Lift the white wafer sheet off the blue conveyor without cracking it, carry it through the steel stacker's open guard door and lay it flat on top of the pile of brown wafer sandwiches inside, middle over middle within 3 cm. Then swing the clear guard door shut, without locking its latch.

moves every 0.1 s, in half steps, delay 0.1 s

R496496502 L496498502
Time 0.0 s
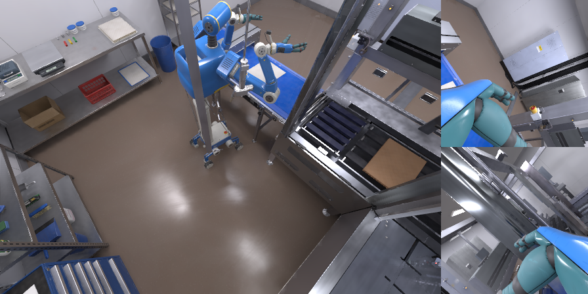C562 R605675516577497564564499423096t515488623i521606624m504606625e579752484 L569712651591489461460458418096t515512623i521394624m504394625e493788655

R498498506497498500500
R503504525489494501500
R512516558473482501500e494508498
R522536600456470503500e491516495
R527562638442454505500e485522490
R524596671432440507500e482528488
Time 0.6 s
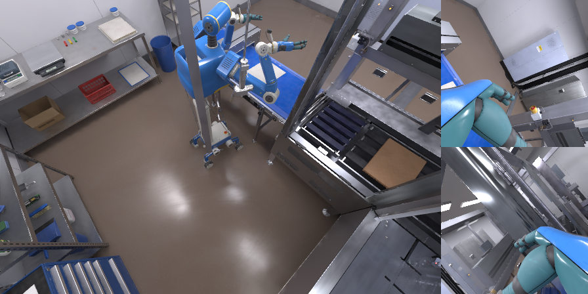C562 R608680529568511572573486433096t515488623i521606624m504606625e578754483 L568712651591489461460458418096t515512623i521394624m504394625e493788655

R510632691430426510500e477532487
R486664695433414516500e476536485
R456690688442404520500e470540483
R425704669457400524500e465540482
R402700640473406530500e462540480 L496496499
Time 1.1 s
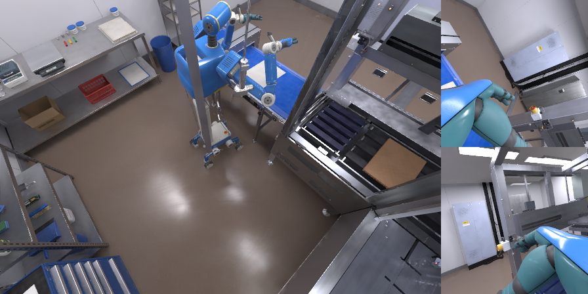C562 R604718573512558581597476503096t515488623i521606624m504606625e572762479 L569713651592489461460458418096t515512623i521394624m504394625e493787655

R388682607488416534500e462538480
R382658582499426536500e464532481
R389630557507442536500e465528482
R405602539511456534500e470524483
R424574524512470530500e474518487
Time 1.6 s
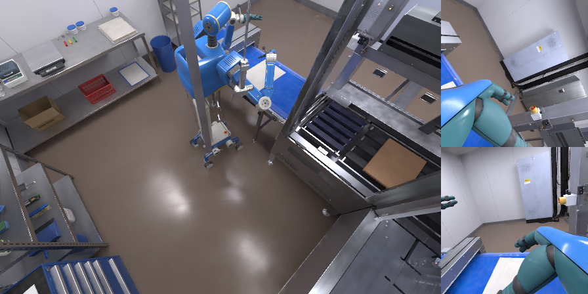C562 R579754593455559567583500556096t515488623i521606624m504606625e565768475 L569712651591489461460458418096t515512623i521394624m504394625e493787655

R447548514511482522500e482512491
R470524509506492512500
hold
hold
hold
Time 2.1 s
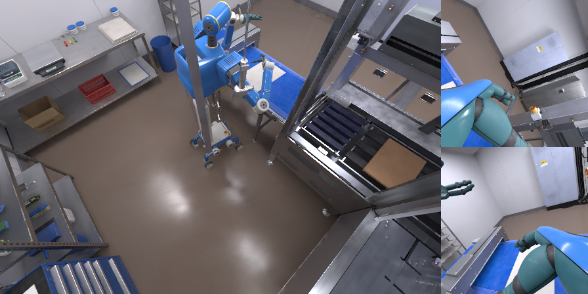C562 R568765596437546562573508568096t515488623i521606624m504606625e561770473 L569712651591489461460458418096t515512623i521394624m504394625e493787655

hold
hold
R494496501
R492494501
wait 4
Re488534518
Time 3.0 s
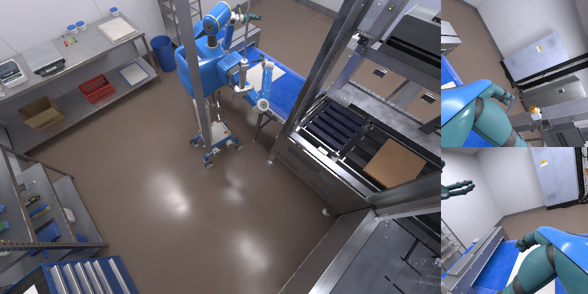C562 R567765596437546562573508568096t515488623i521606624m504606625e561770473 L569712651591489461460458418096t515512623i521394624m504394625e493787655

Re477564538
Re467584553
Re468580559
Re467574563
Re466570568
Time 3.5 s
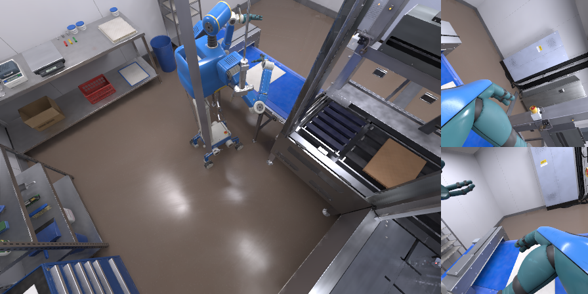C562 R567765596437546562573508568096t515488623i521606624m504606625e556783481 L569712651591489461460458418096t515512623i521394624m504394625e493787655

Re465564575
Re464560579
Re465552582
Re474536564
hold
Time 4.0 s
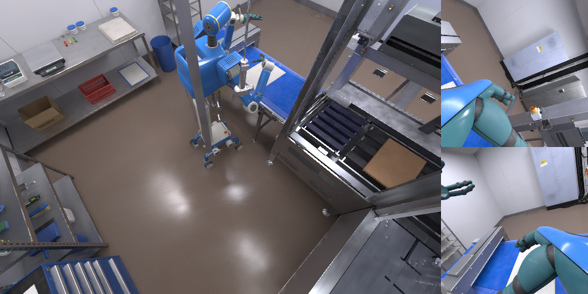C562 R567765596437546562573508568096t515488623i521606624m504606625e547798497 L569712651592489461460458418096t515512623i521394624m504394625e493787655

hold
hold
R503554487488504518500
R504610473473508537500
R495650462464508551500e439512458
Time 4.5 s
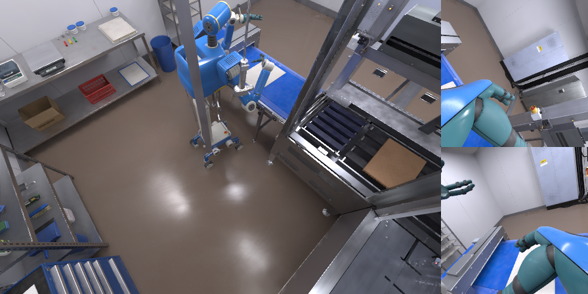C562 R567770595435545561573516566096t515488623i521606624m504606625e541801498 L569712651591489461460458418096t515512623i521394624m504394625e493787655

R483650458463508552500e439510464
R477650458464510554500e437510470
R476652457464514554500
R472650455464518554500
R469650452466522552500
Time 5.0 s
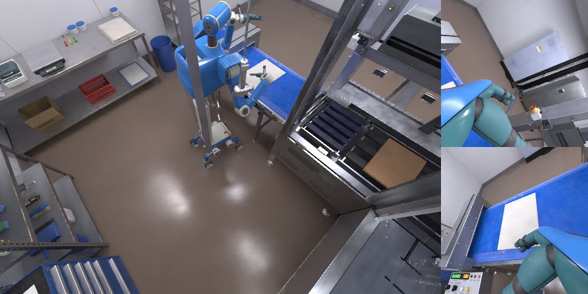C562 R564802586424533556563559551096t515488623i521606624m504606625e530803492 L568712651591489461460458418096t515512623i521394624m504394625e493787655

R468648451465526549500
R469648452467528548500
R467648452465530546500
R465644451466532542500e453506503
R462646449464534538500
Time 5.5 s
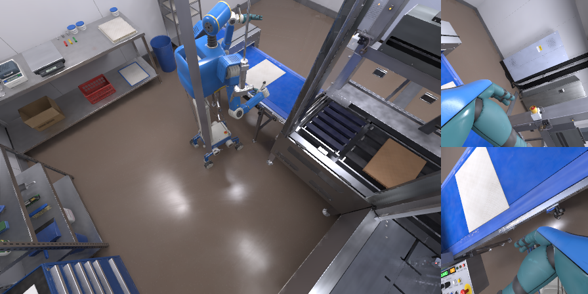C562 R558837575426518565538590520096t515488623i521606624m504606625e517804487 L568712651591489461460458418096t515512623i521394624m504394625e493787655

R462644449465534534500
R460642447465534531500
R459640446465536528500
R454636442463536527500
R450634441461534523500
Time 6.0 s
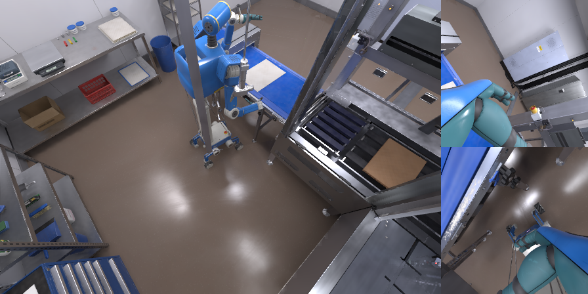C562 R550871563441518579511598486096t515488623i521606624m504606625e508805489 L568712651591489461460458418096t515512623i521394624m504394625e493787655

R448632440462534518500
R448630440460534514500
R443626433459532513500
R437622431457530512500
R436620430458530507500
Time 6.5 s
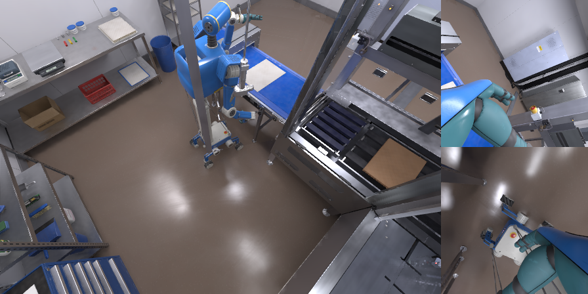C562 R539904549460536584488589456096t515488623i521606624m504606625e504807494 L568712651591489461460458418096t515512623i521394624m504394625e493787655

R434618432456530503500e513510526
R430612428454528499500e516510528
R425598427456522498500
R445562450470514496500
R472526477484506497500
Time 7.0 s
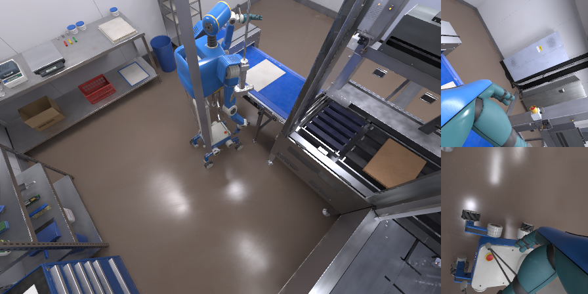C562 R524932532477562575473570434096t515488623i521606624m504606625e506809502 L569712651591489461460458418096t515512623i521394624m504394625e493787655

hold
hold
hold
hold
R500498500
